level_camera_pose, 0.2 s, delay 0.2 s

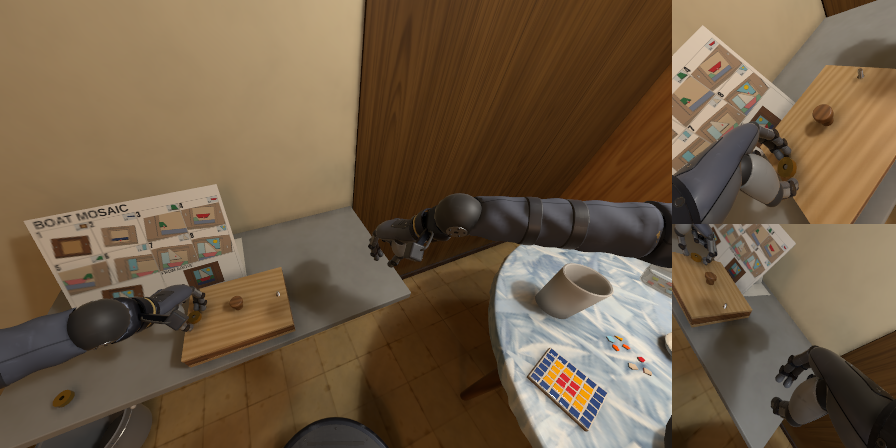R 121 441 351, 0 100 0, -72 0 70, 21, tips 15 29 124, 24 64 125, 6 64 125, -10 40 66, -22 39 60. L -353 548 254, 0 100 -1, -1 -1 -100, 34, tips 15 -22 124, 24 -72 126, 6 -71 126, -10 -40 66, -21 -40 59. Base. Camera 616, 0 68 73, 100 0 0
R530610338500600500428500570021t500500500i500500500m500500500r500500500l500500500 L412637313500600499499499400034t500500500i500500500m500500500r500500500l500500500 B500500500

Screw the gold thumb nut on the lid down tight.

Rm500501500 L411637314500600500566500425035i500499500r500500499l500500499
